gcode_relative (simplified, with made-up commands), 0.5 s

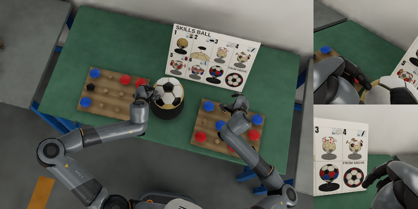R 614 -201 990, 27 33 -91, 78 -62 0, 41, tips 17 7 124, 27 85 125, 6 44 74, -13 40 67. L 599 143 1027, 34 -57 -75, -63 -73 27, 17, tips 18 -24 124, 26 -70 125, 6 -44 75, -13 -40 66. Base. Camera 103 66 2334, 32 4 -95, 13 -99 0

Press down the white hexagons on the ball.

T1 G91 G1 X-0.4 Y0.4 Z0.3 A0.0 B0.0 C0.0 S41.0
T2 G91 G1 X-15.8 Y6.2 Z-17.7 A-5.8 B-13.2 C-3.1 S16.5
M100 (base) -0.1 0.0 0.1
